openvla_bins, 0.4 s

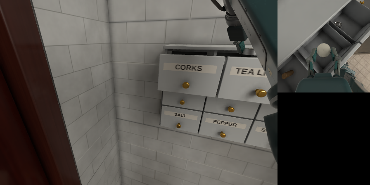R 288 -109 322, 63 52 58, 46 35 -82, 36. Base. Head 5 23. Camera 1520, 0 -92 -39

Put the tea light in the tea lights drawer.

153 154 153 122 139 147 96 128 128 128 128 128
